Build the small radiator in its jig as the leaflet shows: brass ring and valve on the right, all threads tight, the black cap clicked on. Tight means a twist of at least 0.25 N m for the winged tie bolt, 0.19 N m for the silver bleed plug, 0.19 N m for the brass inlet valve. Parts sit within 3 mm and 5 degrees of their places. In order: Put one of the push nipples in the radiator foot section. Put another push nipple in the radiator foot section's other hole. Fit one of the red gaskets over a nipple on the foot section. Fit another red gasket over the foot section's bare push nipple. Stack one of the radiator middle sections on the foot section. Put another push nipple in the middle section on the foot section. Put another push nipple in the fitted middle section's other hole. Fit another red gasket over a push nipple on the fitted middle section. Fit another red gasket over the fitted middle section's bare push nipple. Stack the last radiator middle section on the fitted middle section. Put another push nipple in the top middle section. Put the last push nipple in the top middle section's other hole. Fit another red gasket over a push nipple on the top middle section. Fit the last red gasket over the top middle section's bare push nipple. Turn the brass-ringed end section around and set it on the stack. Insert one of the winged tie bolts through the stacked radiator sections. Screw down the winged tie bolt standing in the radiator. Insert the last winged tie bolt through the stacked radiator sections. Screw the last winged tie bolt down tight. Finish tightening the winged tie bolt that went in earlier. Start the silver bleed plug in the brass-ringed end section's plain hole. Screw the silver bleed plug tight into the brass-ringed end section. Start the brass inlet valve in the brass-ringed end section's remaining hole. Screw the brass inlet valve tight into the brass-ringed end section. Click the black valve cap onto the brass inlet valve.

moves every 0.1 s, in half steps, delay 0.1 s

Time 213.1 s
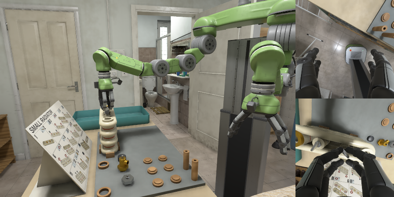C512 R445560464501600500567500425005t519490647i518510646m482510646r482490647e515511493 L583565373500600500437500578126t518574647i518426647m482426647r482574647e632529427

R504498502498386501500
R506498501498386501500
R504498502500386500500
R503498500500386500500
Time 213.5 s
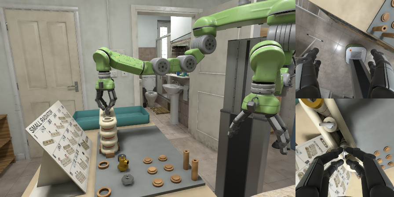C512 R445560464500600500600500498005t519490647i518510646m482510646r482490647e516509493 L583565373500600500437500578126t518574647i518426647m482426647r482574647e632529427

R503496500498384501500
R504498502498388501500
R504502502500408500500
R504508502501432502500
